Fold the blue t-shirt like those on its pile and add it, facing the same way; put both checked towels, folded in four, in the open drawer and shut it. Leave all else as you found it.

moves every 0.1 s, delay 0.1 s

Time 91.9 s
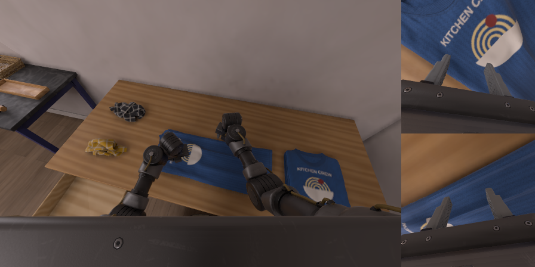C556 R531687365500599516590507457064e551631281 L475687334503598518598494518064e440640258 E500556

R489509503500493498500 L538509481499514502500
R488510504500493498500 L538511480499514502500
R488512504499494498500 L536512480500514502500
R487514503499494498500 L536514478500514502500
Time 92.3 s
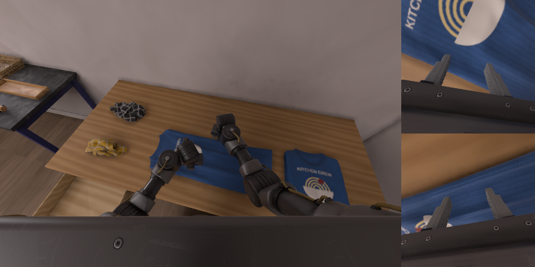C556 R526691366502599515594504466064e549628285 L492691326503599516600497496064e441639260 E500556

R486514504500493497500 L536514478499514501500
R488514504500493497500 L533514478499513501500e510496511
R494508503 L520508487500508501500
hold
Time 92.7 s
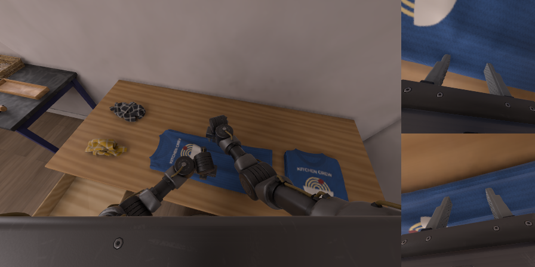C556 R520697368504599515597500476064e545625289 L507697316503599516597501476064e444638265 E500556

L501500500
R499499499
hold
hold
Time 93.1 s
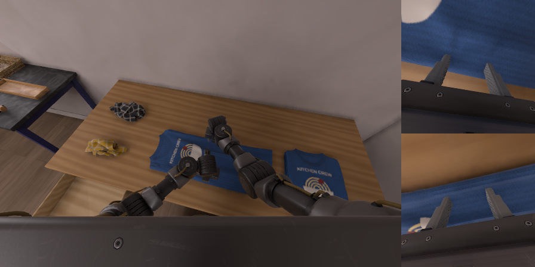C556 R520697368504599515597500476064e545625289 L507697316504599515597500476064e444638265 E500556

R500506500 L500505498
R500511499 L499510497
R500511499 L498512497
R500510499 L498511498
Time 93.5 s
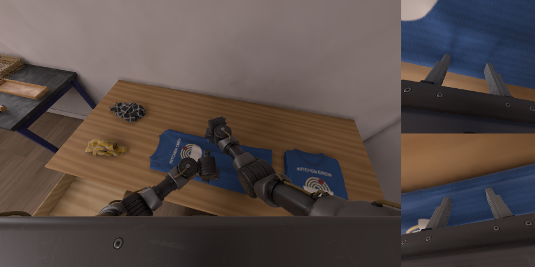C556 R520701367504599515597500476064e545624290 L507701315504599515597500476064e443638265 E500556

R500509500 L499509499
R500508500 L500508499
R500507500 L501506500
R500505500 L501505500
